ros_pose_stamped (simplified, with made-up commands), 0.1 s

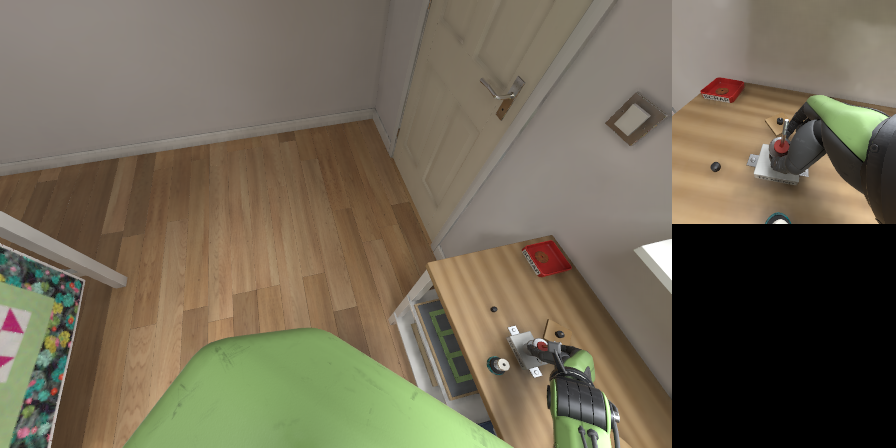R 428 -354 77, 36 25 -90, 57 -82 0, 21, tips 15 21 125, 15 70 125, 7 44 63, -10 42 56. Base. Camera 108 34 789, 44 26 -86, 51 -86 0
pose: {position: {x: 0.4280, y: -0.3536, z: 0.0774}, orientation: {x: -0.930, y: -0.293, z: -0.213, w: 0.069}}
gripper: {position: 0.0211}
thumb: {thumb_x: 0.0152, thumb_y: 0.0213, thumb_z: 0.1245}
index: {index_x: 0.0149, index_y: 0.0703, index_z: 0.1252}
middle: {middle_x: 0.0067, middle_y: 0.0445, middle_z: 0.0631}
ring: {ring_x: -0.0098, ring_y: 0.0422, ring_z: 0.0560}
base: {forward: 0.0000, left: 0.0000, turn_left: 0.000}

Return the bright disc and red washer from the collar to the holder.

pose: {position: {x: 0.4279, y: -0.3538, z: 0.0609}, orientation: {x: -0.927, y: -0.301, z: -0.213, w: 0.071}}
gripper: {position: 0.0060}
thumb: {thumb_x: 0.0157, thumb_y: 0.0318, thumb_z: 0.1221}
index: {index_x: 0.0165, index_y: 0.0610, index_z: 0.1231}
ring: {ring_x: -0.0098, ring_y: 0.0418, ring_z: 0.0563}
base: {forward: 0.0001, left: 0.0000, turn_left: 0.000}
